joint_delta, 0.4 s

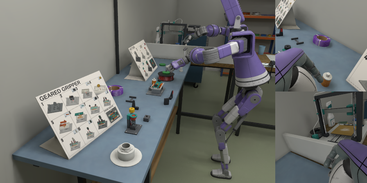R joints 100 87 -76 131 -142 76 -44, 497 -371 226, 66 24 -71, 34 -94 0, 30, tips 16 16 107, 16 78 108, 6 44 74, -10 40 66. L joints 103 60 -101 128 19 -83 158, 530 215 118, 63 -33 -71, -47 -89 -1, 17, tips 15 -24 124, 15 -69 125, 7 -43 74, -10 -40 66. Torso joints 472. Base. Camera 241 1912 657, 28 -88 -39, -95 -31 0

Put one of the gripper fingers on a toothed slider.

R500499500500500501500500t500500500i500500499m500500500r500500499 L500500500500500501500501t500500500i500500500m500500499r500501500 B504529558
